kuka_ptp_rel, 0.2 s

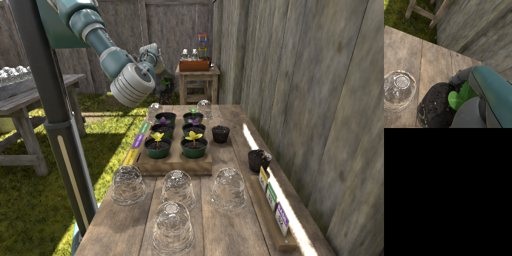R joints 29 41 -62 129 28 -68 29, 373 10 180, 0 2 -100, 71 71 1, 68, tips 15 6 124, 21 90 125, 4 89 126, -13 85 122, -28 87 109. Torso joints 853. Base. Camera 153 -1007 470, 31 85 -43, 94 -34 -1

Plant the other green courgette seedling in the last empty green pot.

PTP_REL {A1 -2.70, A2 8.96, A3 2.25, A4 2.64, A5 3.06, A6 6.05, A7 -1.84}
GRIP(53.3)
